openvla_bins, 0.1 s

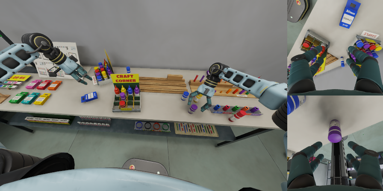R 321 60 584, -28 85 44, 81 46 -37, 62, tips 18 -39 131, 19 39 131, -19 39 131, -19 -39 131. L -339 -106 552, 26 41 87, -65 -59 47, 62, tips 18 39 131, 19 -39 131, -19 -39 131, -19 38 131. Base. Camera 596, 0 -62 -78

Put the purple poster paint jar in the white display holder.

128 130 130 128 128 128 131 128 132 128 128 124 128 128 124 128 128 132 128 128 128 128 128 128 128 140 128 128 128 128 128 128 128 128 128 128 128 128 128 128 128
